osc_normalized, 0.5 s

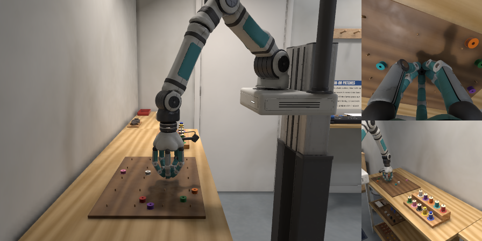R 488 271 45, 0 0 -100, 61 79 0, 16, tips 0 -16 147, 15 -5 147, 9 13 147, -10 13 147, -14 -5 148. Base. Camera 455 1190 396, -1 -98 -18, -100 1 1

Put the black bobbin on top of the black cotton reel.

[-0.055, -0.640, 0.156, 0.000, 0.000, 0.000, 0.98, 0.000, 0.000, 0.000, 0.000, 0.000, 0.000, 0.002, 0.008, 0.004, 0.000, 0.000, 0.000, 0.000, 0.000, 0.000, 0.000, 0.000, 0.000]
